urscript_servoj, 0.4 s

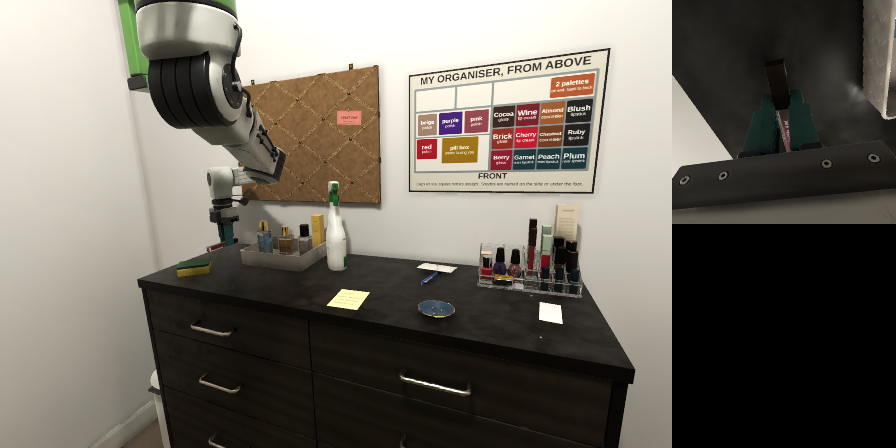R joints -16 68 -76 45 -115 84 66, 789 433 59, 0 0 -100, -9 -100 -1, 16. Torso joints 562. Base. Camera -85 -432 361, 88 43 -22, 43 -90 -5
servoj([-0.2860, 1.1917, -1.3336, 0.7922, -2.0048, 1.4596, 1.1450])
rq_move(213)
set_torso([0.562])
set_base([0.000, 0.000, 0.0000])

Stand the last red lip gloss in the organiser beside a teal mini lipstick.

servoj([-0.0257, 1.1889, -1.3908, 1.3593, -2.0093, 1.6475, 1.4193])
rq_move(229)
set_base([0.000, 0.000, -0.0002])
